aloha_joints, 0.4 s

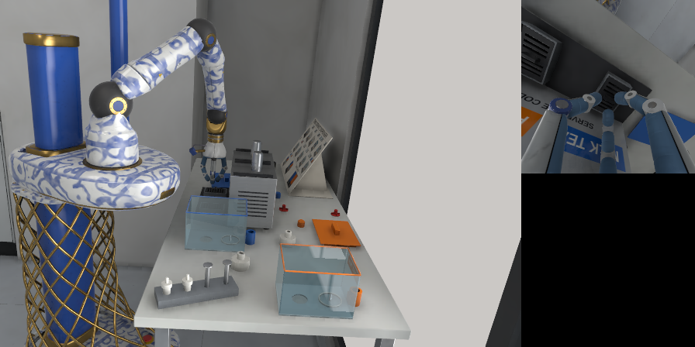R joints -66 49 21 108 -32 30 -13, 119 434 815, -1 -2 -100, -51 86 -1, 23, tips 0 -19 146, 17 10 147, -16 10 147. Torso joints 581. Base. Camera 915 -807 1349, -41 85 -32, 89 46 9
[-1.145, 0.862, 0.358, 1.879, -0.555, 0.517, -0.226, 0.16, 0.000, -0.019, 0.146, 0.017, 0.010, 0.147, -0.016, 0.010, 0.147, 0.581, 0.000, 0.000, 0.000]

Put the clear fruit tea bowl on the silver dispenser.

[-1.188, 0.751, 0.314, 2.027, -0.483, 0.447, -0.033, 0.45, 0.000, -0.042, 0.147, 0.036, 0.021, 0.147, -0.037, 0.021, 0.147, 0.581, 0.000, 0.000, 0.000]
